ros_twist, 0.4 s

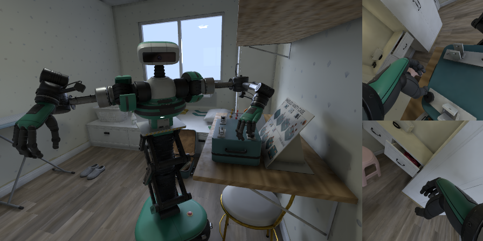R 424 -491 1116, 1 1 -100, 82 -57 0, 42, tips 15 18 125, 21 75 125, 4 76 125, -12 76 122, -28 78 109. L 462 247 1017, 0 0 -100, -22 98 0, 38, tips 9 -22 123, 24 -75 125, 7 -75 126, -10 -40 66, -22 -40 59. Base. Camera 1014 -314 1336, -87 39 -30, 42 91 -4

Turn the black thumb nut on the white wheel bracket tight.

right_twist: {linear: {x: 0.000, y: 0.000, z: 0.000}, angular: {x: 0.00, y: 0.00, z: 0.00}}
right_gripper: {position: 0.042}
right_thumb: {thumb_x: 0.000, thumb_y: 0.000, thumb_z: 0.000}
right_index: {index_x: 0.000, index_y: 0.000, index_z: 0.000}
right_middle: {middle_x: 0.000, middle_y: 0.000, middle_z: 0.000}
right_ring: {ring_x: 0.000, ring_y: 0.000, ring_z: 0.000}
right_little: {little_x: 0.000, little_y: 0.000, little_z: 0.000}
left_twist: {linear: {x: -0.020, y: 0.020, z: -0.001}, angular: {x: 0.00, y: 0.00, z: 0.00}}
left_gripper: {position: 0.042}
left_thumb: {thumb_x: 0.010, thumb_y: 0.008, thumb_z: 0.000}
left_index: {index_x: 0.000, index_y: 0.000, index_z: 0.000}
left_middle: {middle_x: 0.000, middle_y: 0.000, middle_z: 0.000}
left_ring: {ring_x: 0.000, ring_y: 0.000, ring_z: 0.000}
left_little: {little_x: 0.000, little_y: 0.000, little_z: 0.000}
cmd_vel: {linear: {x: 0.000, y: -0.001}, angular: {z: -0.001}}
